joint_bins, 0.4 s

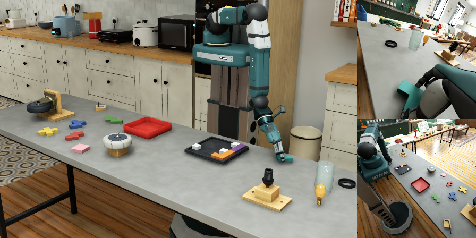R joints -62 73 102 -37 34, 287 495 871, -22 29 -93, 81 59 -1, 36, tips 15 11 124, 15 80 126, 6 44 68. Torso joints 864. Base. Camera 1722 1195 1561, -71 -62 -33, -66 76 -1

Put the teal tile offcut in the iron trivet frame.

150 103 172 108 128 54 128 132 127 129 124 127 128 128 126 128 128 128 128
